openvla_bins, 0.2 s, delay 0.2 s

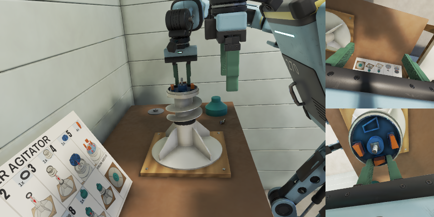R 73 -99 879, 10 93 35, -98 4 18, 31. L 134 -65 494, 9 93 36, -14 37 -92, 110. Base. Camera 507, -9 -93 -36

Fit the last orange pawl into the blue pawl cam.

128 115 135 128 131 129 72 128 128 128 128 128 128 255 128 128 128
